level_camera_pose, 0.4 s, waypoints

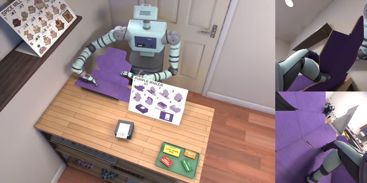R -454 1543 1304, 2 100 -2, 92 -3 -38, 81, tips 13 -10 103, 17 89 104, 4 90 105. L -174 1469 1346, -90 25 36, 40 82 41, 41, tips 11 -13 105, 18 -66 105, 4 -67 105. Base. Camera 2446, -2 79 62, 100 3 0
R386886576502600498592497462081t500500500i500500500m500500500 L456867587410525536540582541041t500500500i500500500m500500500 B500500500

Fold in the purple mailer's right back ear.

R386888576502600499592498462071t500505501i501499500m500496502 L467874584419548534554583513041t501501500m500501500
